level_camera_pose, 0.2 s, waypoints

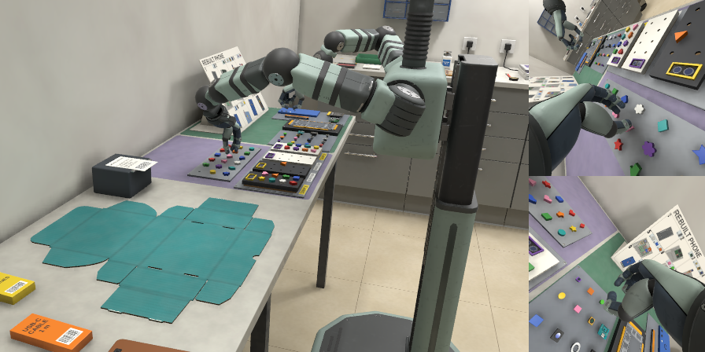R 109 446 1810, 0 100 -1, -96 0 27, 5, tips 14 26 91, 15 52 92, 5 37 62, -9 33 55. L -84 509 1534, 1 100 0, -52 1 -85, 20, tips 12 -23 104, 20 -56 105, 5 -56 105, -9 -33 55. Base. Camera 557, 1 36 93, 100 -4 0
R527612702500600499404500527005t500500500i500500500m500500500r500500500 L479627633501600500448501415020t500500500i500500500m500500500r500500500 B500500500

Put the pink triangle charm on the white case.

R527612702500600499404500527006 L476629634501600500435501424020
